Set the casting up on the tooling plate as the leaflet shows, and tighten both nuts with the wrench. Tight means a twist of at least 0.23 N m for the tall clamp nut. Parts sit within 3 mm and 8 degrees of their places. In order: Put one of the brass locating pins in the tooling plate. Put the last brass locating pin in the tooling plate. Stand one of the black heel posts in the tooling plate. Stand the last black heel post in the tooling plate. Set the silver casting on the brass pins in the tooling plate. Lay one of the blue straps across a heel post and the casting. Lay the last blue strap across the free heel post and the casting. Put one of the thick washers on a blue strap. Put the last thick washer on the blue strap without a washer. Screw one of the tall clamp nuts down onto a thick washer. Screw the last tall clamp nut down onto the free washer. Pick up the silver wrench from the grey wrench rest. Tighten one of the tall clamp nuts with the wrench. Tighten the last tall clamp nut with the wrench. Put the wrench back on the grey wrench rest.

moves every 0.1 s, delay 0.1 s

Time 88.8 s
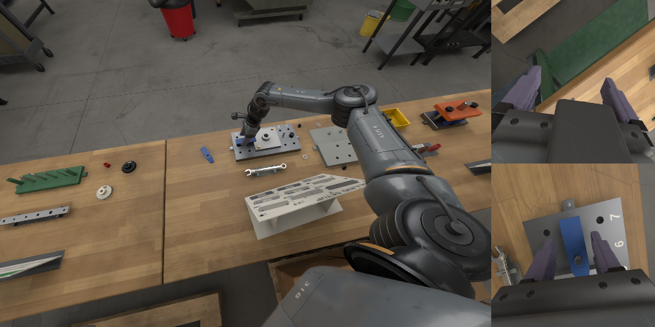C563 R495676374467594496488500599056e573583336 L384668185466594506419468550094e483652160 E459563

R452494481500533497500
R452499482501534499500
R452504483502534501500
R454508483502533501500
R457512484502531503500
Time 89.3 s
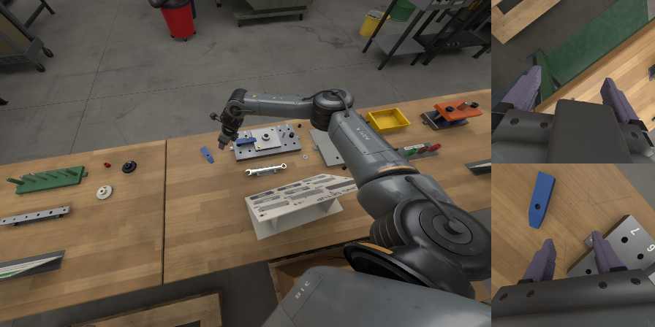C563 R470674365473595516547499588056e557587335 L384668185466594506419468550094e483652160 E459563

R462514486502527504500
R473514489502520503500
R482510493502513502500
R491505497501507501500
hold
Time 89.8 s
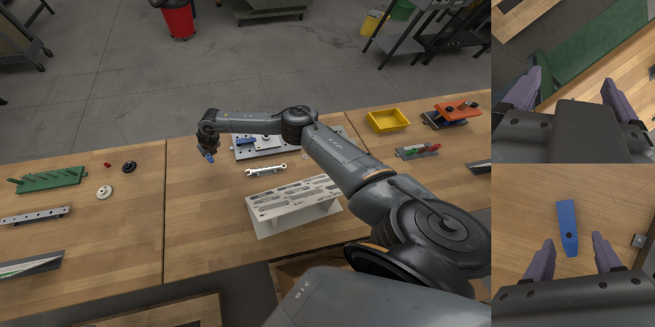C563 R451680358479593530581500558056e536594328 L384668185466594506419468550094e483652160 E459563

hold
hold
R495511504500500500500
R490521508500501500500
R490523508
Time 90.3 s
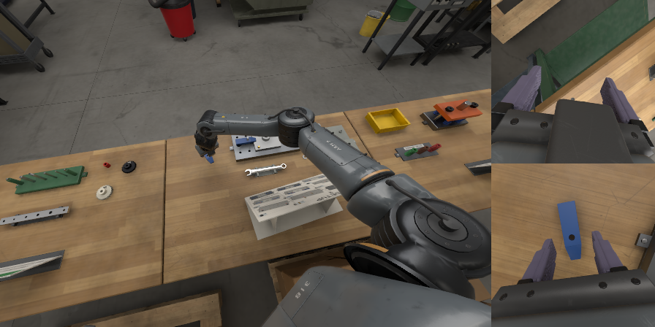C563 R450684360479593530582500557056e532596325 L385668185466594506419468550094e483652160 E459563

R493520507
R497516506
R498512505
R498507502
hold
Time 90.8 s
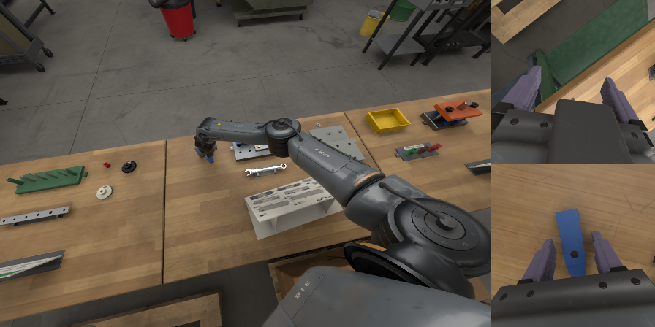C563 R447693363479593530582500557056e527600321 L384668185466594506419468550094e483652160 E459563

hold
R501499500500500500465
hold
hold
hold
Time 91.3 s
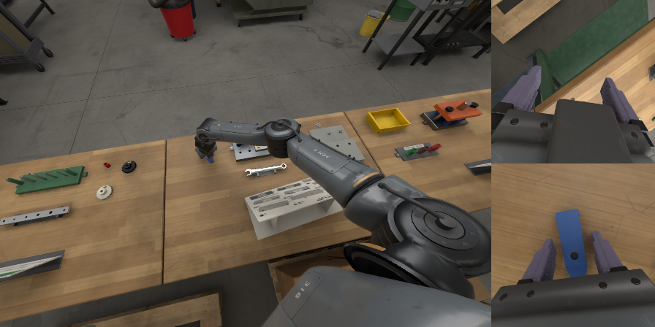C563 R447693363479593530582500557056e527600321 L384668185466594506419468550094e483652160 E459563

hold
hold
hold
hold
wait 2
R500487501
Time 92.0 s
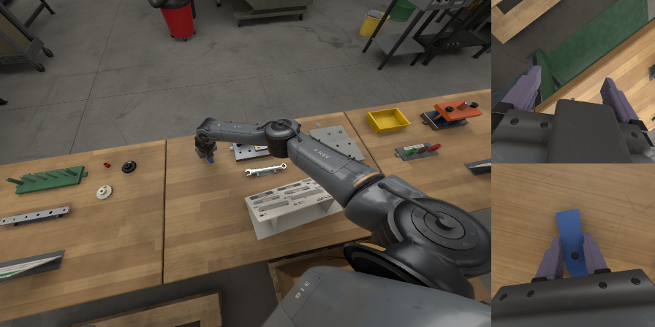C563 R447693363479593530582500557032e527600321 L384668185466594506419468550094e483652160 E459563

R502473501500501500500
R507458504499505501500
R517451505497509500500
R531456508495515500500
R542466510494521500500e527485515
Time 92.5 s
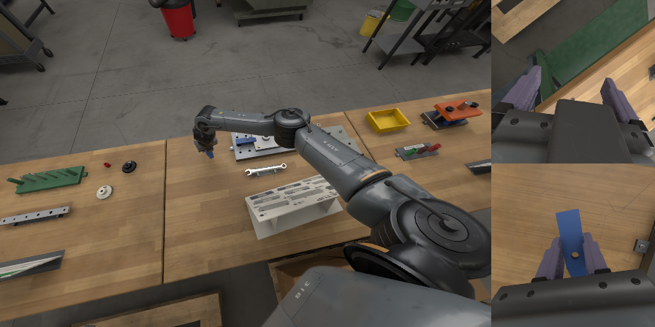C563 R451677364481593530586501551032e534593327 L384668185466594506419468550094e483652160 E459563

R552479512493526499500e530491512
R556488513493529499500e530490511
R558496513494530499500e529484511
R558498513495531498500e526476510
R559498513496531498500e526476508
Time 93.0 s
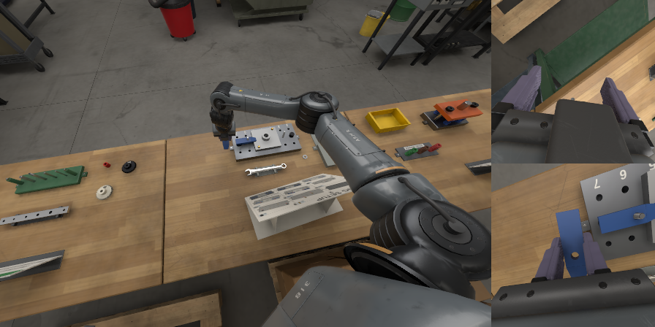C563 R478667370495597525600504504032e550585334 L384667185466594506419468550094e483652160 E459563

R558498513497531498500e525476506
R558499513498530497500e520475505
R558499513499530496500e518476503
R558498513500530496500e518480502
R557497514502530496500e519488501
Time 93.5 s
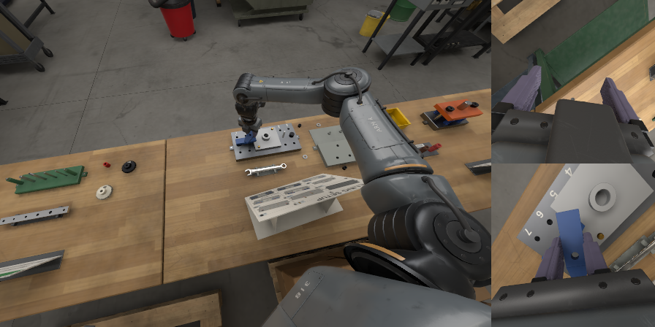C563 R511666377513598517585498447032e563572337 L384667185466594506419468550094e483652160 E459563

R558498513503530495500e518491500
R557498513503530495500e517496500
R555499513504529495500e516501499
R553500512505527494500e513503499
R542503509505521495500
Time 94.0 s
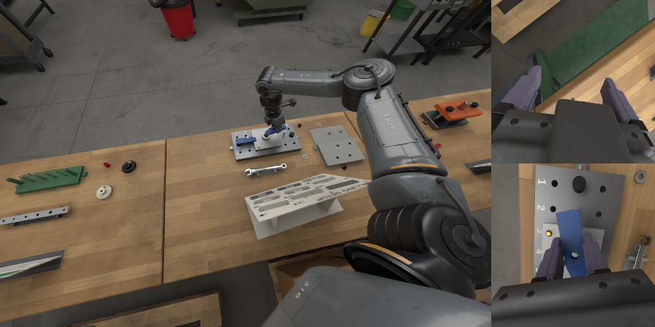C563 R546666385531595509537497407032e575569337 L384667185466594506419468550094e483652160 E459563

R528508506503514497500
R514511503502507498500
R503512501
R499507501
hold
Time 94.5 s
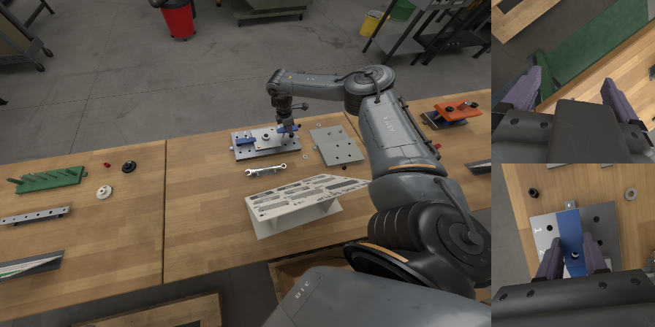C563 R556672387536593508519500402032e575572337 L384668185466594506419468550094e483652160 E459563

hold
hold
R499499500
R499501500499500500500
R499503500
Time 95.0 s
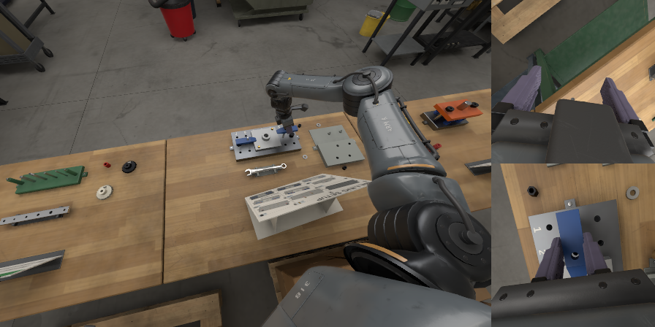C563 R556672387536593507520500402032e575572337 L384668185466594506419468550094e483652160 E459563

R500504500
R500504500
R500505501
R500505501
R500504500
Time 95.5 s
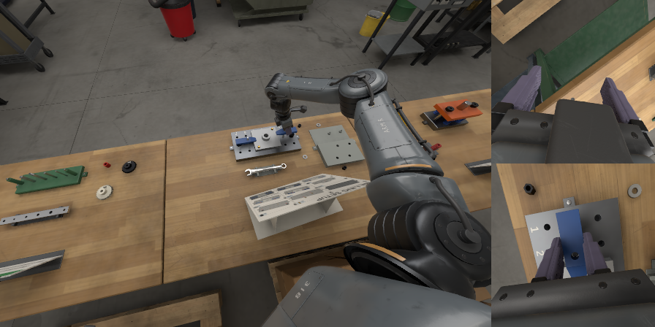C563 R556675387536593507520499402032e574574337 L384668185466594506419468550094e483652160 E459563

R500503500
R500504500
R500504501
R500504501
R500504500
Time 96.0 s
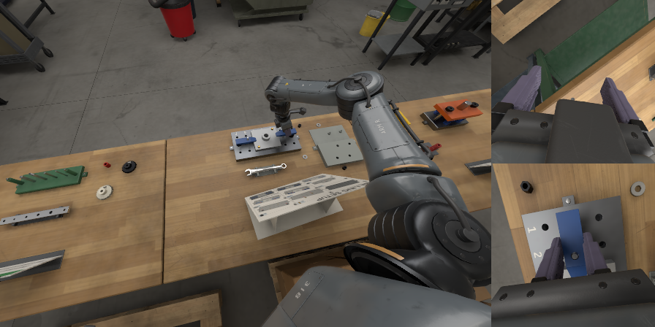C563 R556678387536593507520500402032e573576337 L384668185466594506419468550094e483652160 E459563

R500504500
R499504501
R499504501
R500504500
hold
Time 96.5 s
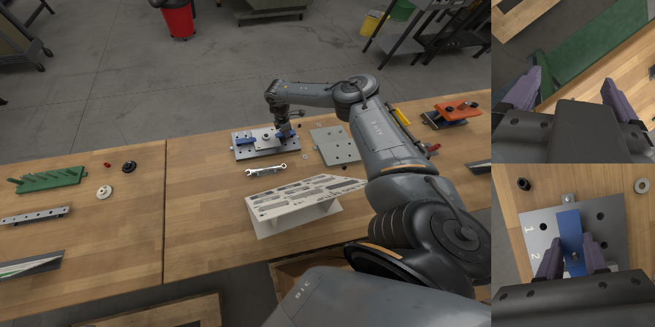C563 R556681387536593507520500402032e572578336 L384668185466594506419468550094e483652160 E459563

hold
hold
hold
R500500500500500500514
hold
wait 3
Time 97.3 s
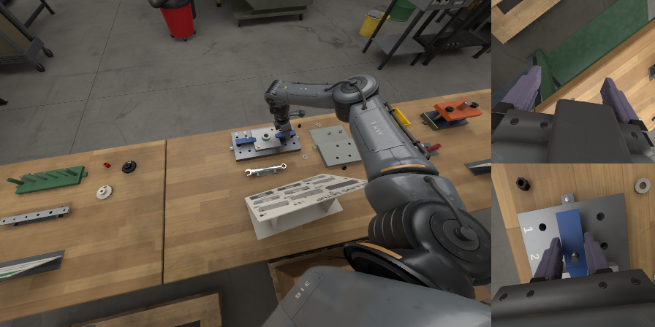C563 R556681387536593507520500402046e572578336 L384668185466594506419468550094e483652160 E459563

hold
R501493501500499500500
R502479502500498500500
R509471506499491501500
R519472514498479503500
